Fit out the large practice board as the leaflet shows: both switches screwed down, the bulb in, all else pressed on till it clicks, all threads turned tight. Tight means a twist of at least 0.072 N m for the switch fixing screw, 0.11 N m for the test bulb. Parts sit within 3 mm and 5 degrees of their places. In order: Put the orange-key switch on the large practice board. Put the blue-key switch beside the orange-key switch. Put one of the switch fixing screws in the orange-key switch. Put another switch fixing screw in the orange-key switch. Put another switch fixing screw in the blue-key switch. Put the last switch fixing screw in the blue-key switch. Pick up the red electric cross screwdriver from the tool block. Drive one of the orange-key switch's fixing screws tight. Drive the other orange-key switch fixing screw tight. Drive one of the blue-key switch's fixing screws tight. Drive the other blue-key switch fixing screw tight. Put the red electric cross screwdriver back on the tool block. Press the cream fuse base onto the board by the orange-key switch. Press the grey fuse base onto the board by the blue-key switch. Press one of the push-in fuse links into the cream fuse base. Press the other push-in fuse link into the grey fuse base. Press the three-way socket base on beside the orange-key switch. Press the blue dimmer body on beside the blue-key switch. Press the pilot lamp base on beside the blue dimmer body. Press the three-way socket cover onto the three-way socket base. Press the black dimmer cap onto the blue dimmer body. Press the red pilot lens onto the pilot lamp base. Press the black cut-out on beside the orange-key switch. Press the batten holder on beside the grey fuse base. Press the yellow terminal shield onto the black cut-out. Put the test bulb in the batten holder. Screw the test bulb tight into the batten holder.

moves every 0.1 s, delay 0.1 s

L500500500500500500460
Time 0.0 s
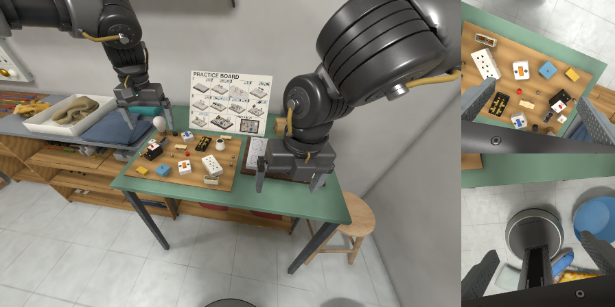C543 R533583311500600500600500498110e594502310 L442579366500600500400500502110e411499311 E501543

R507499498500502500500e507494493 L501495500500504500460
R519497496500506500500e519489484 L501489501500509500460
R536495492500510500500e535491478 L504492503500521500500
R549494488500513500500e547490467 L507504505500535500468
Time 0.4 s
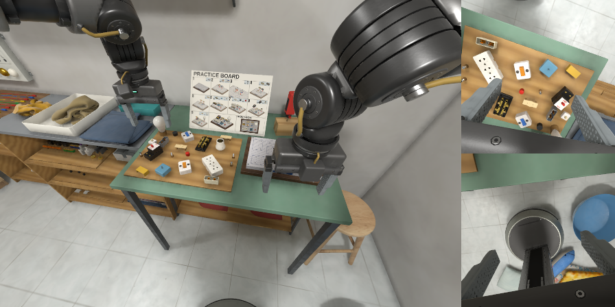C543 R538582309500600500600500493110e598499307 L442576366500600500401500511087e412498310 E501543

R557493487500516500500e554494460 L508517508500544500500e507508508
R559493487500517500500e555500457 L507525509500547500500e503516513
R558493488500517500500e552502452 L506528509500548500500e501519514
R558493488499517499500e547502446 L506530508501549500500e501520515
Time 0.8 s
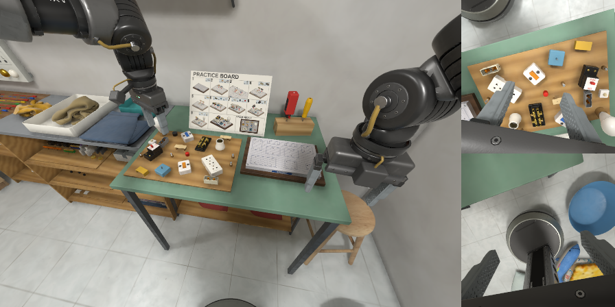C543 R562580304500600500595501470110e619498292 L445584369500600499427500568062e415501313 E501543

R559492486499517499500e543506446 L506530507501548500500e502522513
R560492486500517499500e541516450 L507530507500548500500e503522513
R557492487500516499500e535518453 L507530508500549500500e505522513
R554493489500515499500e527515456 L507531509500549500500e504524513
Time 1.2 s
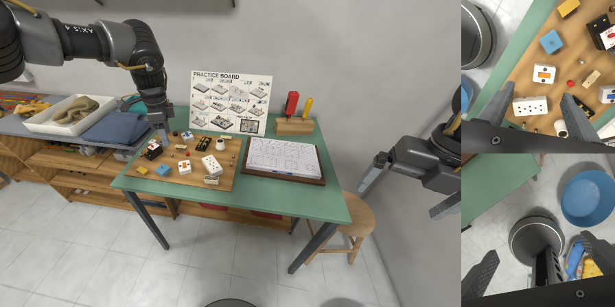C543 R586577299499600500585501448110e638501269 L448597373500600500488500599062e416510319 E501543

R543494491500512499500e517508462 L507532509500549500500e504525513
R530496494500509499500e508500472 L506532508501548500500e506524512
R517497497e501496483 L506533508501548500500e506525511
R507498499 L506535508500548499500e507528511
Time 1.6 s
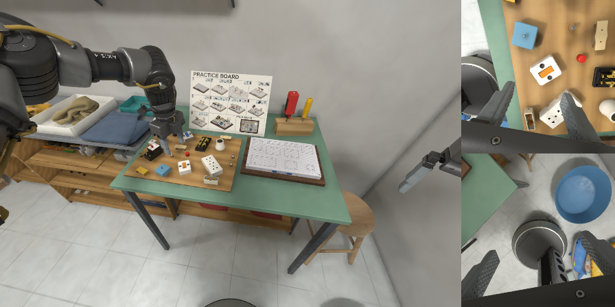C543 R602575295499600500576501435110e647506253 L450610376500600500556500583062e419520325 E501543

R502499500499501499500 L506537508500544500500e508528510
L505538507500538500500e507530509
R500500500 L504533505501527500500
L502526502501515500500
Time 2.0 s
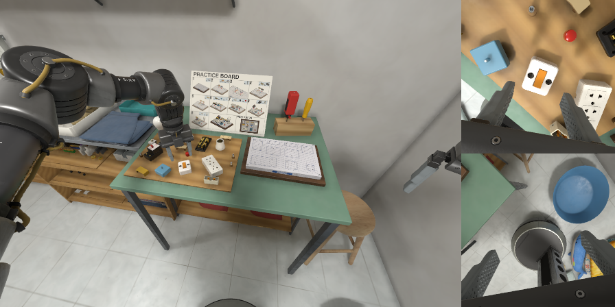C543 R603575295500600499575500434110e647505251 L453626379500600499593500537062e423532329 E501543

L500514500
hold
L500501500
hold
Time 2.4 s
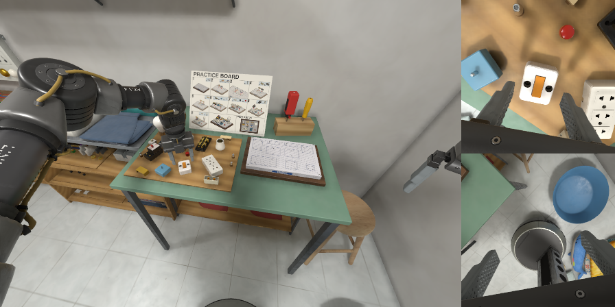C543 R603575295500600500575500434110e647505251 L453631379500600500596500530062e423537330 E501543

L500500500
L500504500
L500512500
L500518500500501500500
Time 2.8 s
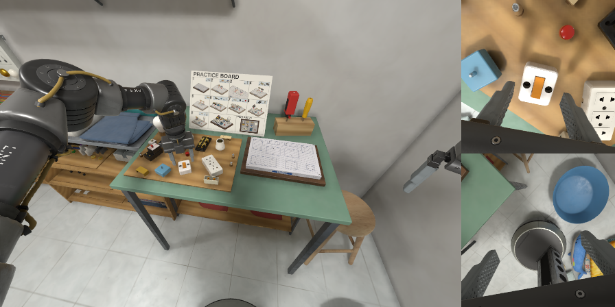C543 R603575295500600500575500434110e647505252 L453632379500600500595500530062e423537330 E501543

L500519500
L500516500
L500513499e497515501
L499507500
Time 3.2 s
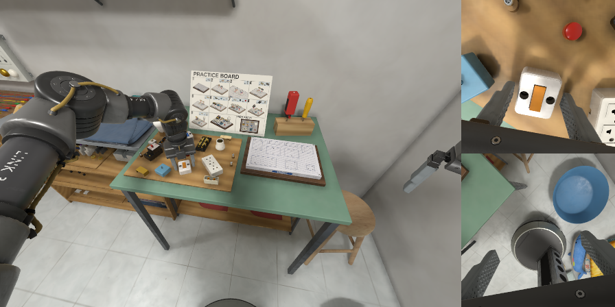C543 R603575295500600499575500434110e647505251 L453640379500600500596500529062e424542331 E501543

hold
hold
L501499500500500500460
L501500500500500500460
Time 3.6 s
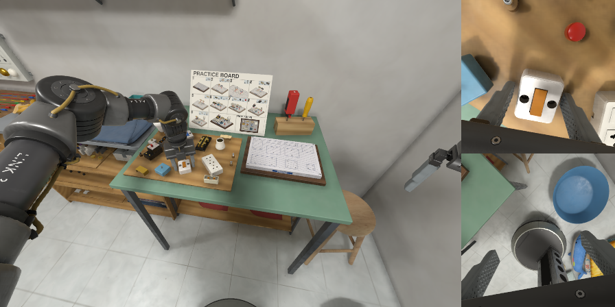C543 R603574295500600500575500434110e647505251 L453640379500600500596500529062e423544331 E501543

L500500500500500500460
L499500500500500500460
L499500500500500500490
L500500500500500500490
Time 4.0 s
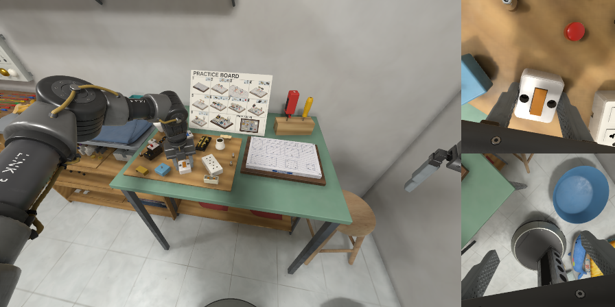C543 R603574295500600500575500434110e647505251 L453640379500600500596500529049e423544331 E501543

L500500500500500500490
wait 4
L500489499
L498477497
L491471485
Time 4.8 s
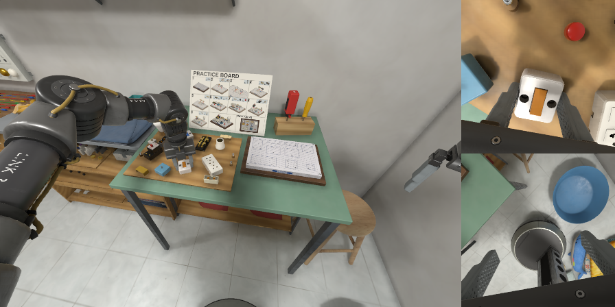C543 R603574295500600499575500434110e647505251 L453639379500600500596500529049e423543331 E501543

L481475469
L472488457
L467501450
L470511452
